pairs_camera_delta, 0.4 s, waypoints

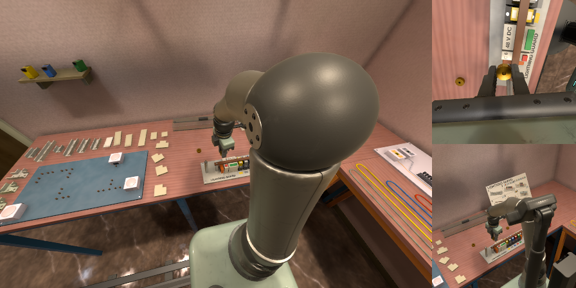R 30 39 652, 1 66 76, 38 70 -61, 23. Base. Head -12 49. Camera 632, 0 -66 -75

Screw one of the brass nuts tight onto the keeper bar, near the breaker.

position x=-26 y=+18 z=-21 rotation rx=-0.3 ry=+2.2 rz=+2.4 grip=-22 | base forward=+0 left=+0 turn_left=+0.0 | head pan=+0.1 tilt=+0.0
